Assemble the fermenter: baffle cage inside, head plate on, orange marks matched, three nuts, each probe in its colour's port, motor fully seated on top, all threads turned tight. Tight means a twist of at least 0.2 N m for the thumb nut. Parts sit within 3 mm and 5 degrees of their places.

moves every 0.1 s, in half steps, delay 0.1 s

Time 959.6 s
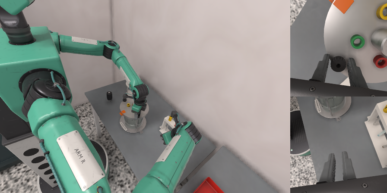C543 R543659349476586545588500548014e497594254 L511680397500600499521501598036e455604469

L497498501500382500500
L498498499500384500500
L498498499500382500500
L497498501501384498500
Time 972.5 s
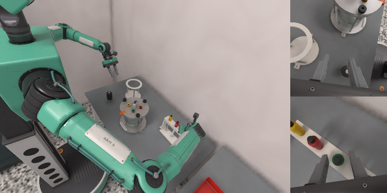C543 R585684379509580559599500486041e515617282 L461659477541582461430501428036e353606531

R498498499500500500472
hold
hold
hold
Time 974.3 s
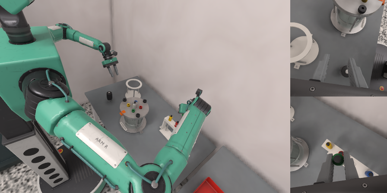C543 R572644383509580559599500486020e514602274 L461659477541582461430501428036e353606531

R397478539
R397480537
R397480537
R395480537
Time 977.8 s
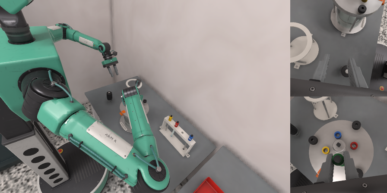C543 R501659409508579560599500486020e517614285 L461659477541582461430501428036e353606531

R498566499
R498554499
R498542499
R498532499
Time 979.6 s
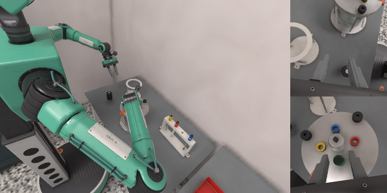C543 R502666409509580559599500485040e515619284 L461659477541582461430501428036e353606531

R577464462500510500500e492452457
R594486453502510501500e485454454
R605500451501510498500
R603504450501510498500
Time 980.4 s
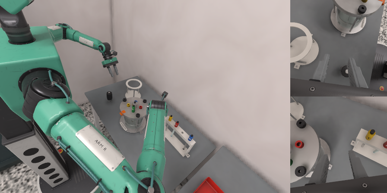C543 R544661390517580558596501471040e509605269 L461659477541582461430501428036e353606531

R603504450501512498500
R602504452501510498500
R601504451500510500500
R601504451500512500500
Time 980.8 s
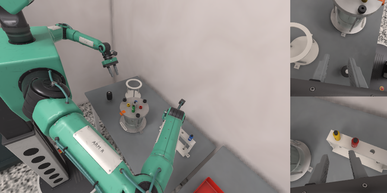C543 R563663381521580557593501464040e509604267 L461659477541582461430501428036e353606531

R602504452500510500500e512500515
R602508452501510498500
R595512456501510498500
R583520460498510499500
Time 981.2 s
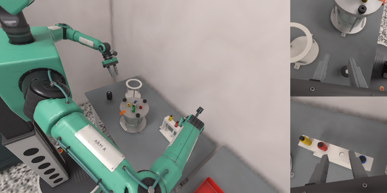C543 R585664371525579556591501458040e511604270 L461659477541582461430501428036e353606531

R552526474498508499500
R523528489501506498500
R503518497501504498500
hold
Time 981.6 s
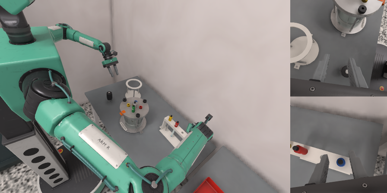C543 R595670367528579554588501453040e512608274 L461659477541582461430501428036e353606531

hold
R498498499
R498502499
R497518501
R496536501
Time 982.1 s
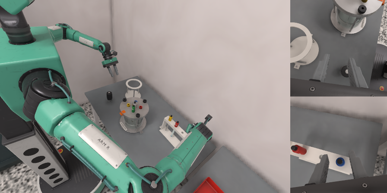C543 R595671367528579554588501453040e512608274 L461659477541582461430501428036e353606531

R496548501501500498500
R498548499
R498540499
R498526499
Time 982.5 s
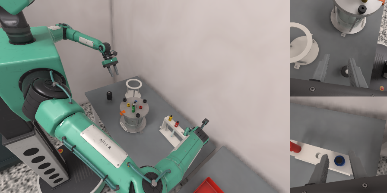C543 R595680367529579554588500453040e513611275 L461659477541582461430501428036e353606531

R498512499
hold
hold
R497498501500500500472
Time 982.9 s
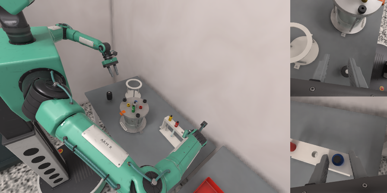C543 R595684367529579554588500453040e513613276 L461659477541582461430501428036e353606531

hold
hold
R496496499
hold
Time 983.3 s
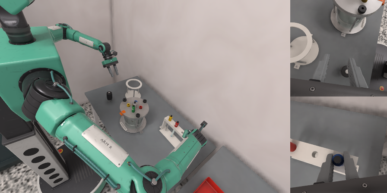C543 R595684367529579554588500453020e513613276 L461659477541582461430501428036e353606531

hold
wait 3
R499496502
hold
R497496501
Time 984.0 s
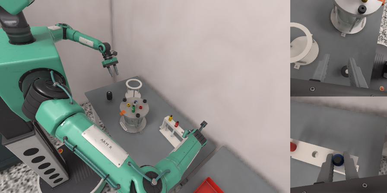C543 R595683367529579554588500453020e513613276 L461659477541582461430501428036e353606531

hold
hold
R498468499
R498438499
R498406499
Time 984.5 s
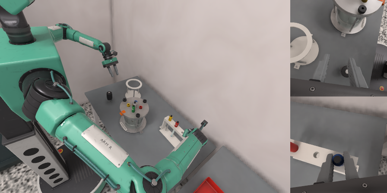C543 R595678367529579554588500453020e512611275 L461659477541582461430501428036e353606531

R496390501
R498382499
R495382502e503464492
R474400518e501466492
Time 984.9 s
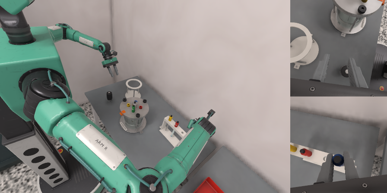C543 R594655367529579554588500453020e512603271 L461659477541582461430501428036e353606531

R449424535
R426448552
R412466562
R403476567
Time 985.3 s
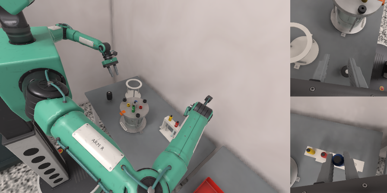C543 R581643376529579554588500453020e511599270 L461659477541582461430501428036e353606531

R403480567
R405482568
R405484568
R405484568e521502531
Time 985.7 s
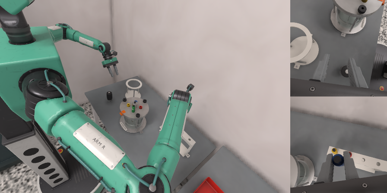C543 R564640388529579554588500453020e513599271 L461659477541582461430501428036e353606531

R403484567
R403482567
R406484566
R406482566
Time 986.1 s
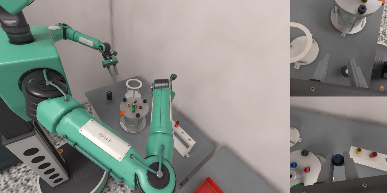C543 R545637402529579554588500453020e517601279 L461659477541582461430501428036e353606531

R405484568
R406484566e532512582
R406484566502498501500e530510587
R404486565e527508595
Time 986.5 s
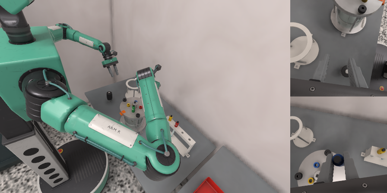C543 R523634418529579554588500453020e525604297 L461659477541582461430501428036e353606531

R407494564
R420500556
R438512542
R465522521
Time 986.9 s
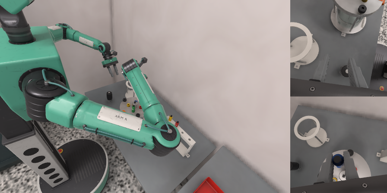C543 R508634429528579555589501453020e528606312 L461659477541582461430501428036e353606531

R488526504
R499518496
hold
hold
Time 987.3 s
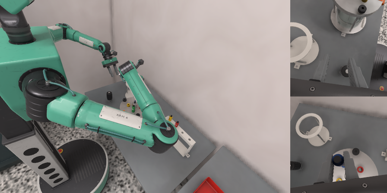C543 R505638431528579555589501454020e528610317 L461659477541582461430501428036e353606531

hold
hold
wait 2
R499498496
hold
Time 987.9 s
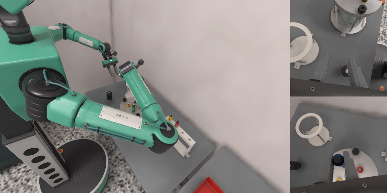C543 R505638431528579555589501454020e528610317 L461659477541582461430501428036e353606531

hold
hold
R498508499498500499500
R498518499
R498526499
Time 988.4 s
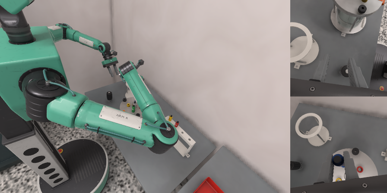C543 R505639431528579554589500454020e528611317 L461659477541582461430501428036e353606531

R499532497
R499548497
R499568496e490530492
R499580497e488534491
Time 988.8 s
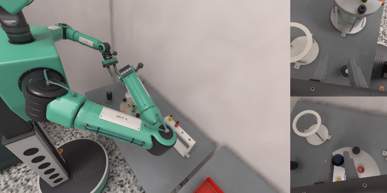C543 R505647431528579555589500454020e526616316 L461659477541582461430501428036e353606531

R501582498e488534493
R501584498
R499580497
R499570497
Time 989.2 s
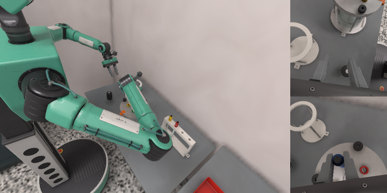C543 R505662431528579554589500454020e524623314 L461659477541582461430501428036e353606531

R499556497
R499544497
R499534497
R499520497
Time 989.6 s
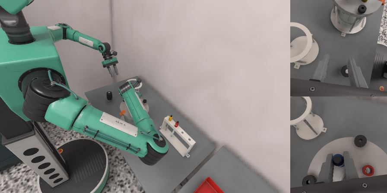C543 R505672431528579555589500454020e522627313 L461659477541582461430501428036e353606531

R499510497
hold
hold
R499506497
R499504497497500501510
